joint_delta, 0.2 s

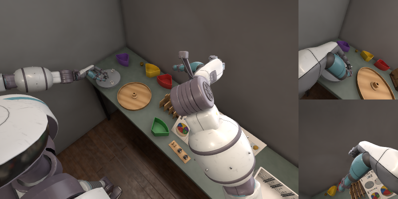R joints 73 38 -35 133 43 -93 113, 610 -45 586, 41 74 -54, 88 -48 1, 119, tips 21 -14 152, 30 130 154, 6 130 154. L joints -54 68 32 112 20 -5 116, 493 560 125, 54 -61 -58, -75 -66 0, 10, tips 22 -36 153, 23 -78 155, 9 -55 79. Torso joints 562. Base. Camera 173 -271 1024, 39 42 -82, 73 -68 -1

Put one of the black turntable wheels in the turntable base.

R501500500500500499500500t500500500i500500500m500500500 L522483486446512532498490t501483495i502517495m500500500 B500500500
